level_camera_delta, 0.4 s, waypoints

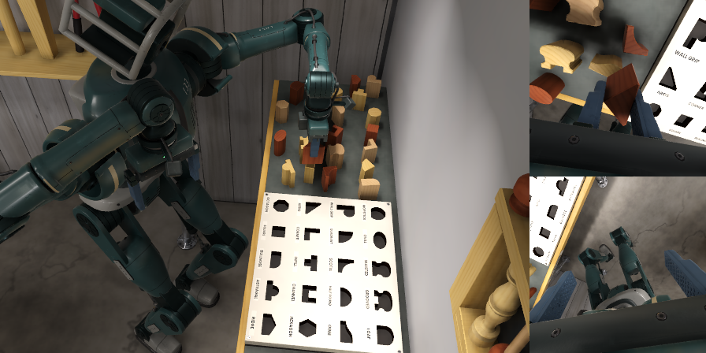R -180 757 658, 0 100 0, -78 0 -63, 110. L 135 982 998, 0 100 1, 4 1 -100, 30. Base. Camera 1124, 0 74 67, 100 -1 0

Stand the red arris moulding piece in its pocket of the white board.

R500500500 L495527413500448499487
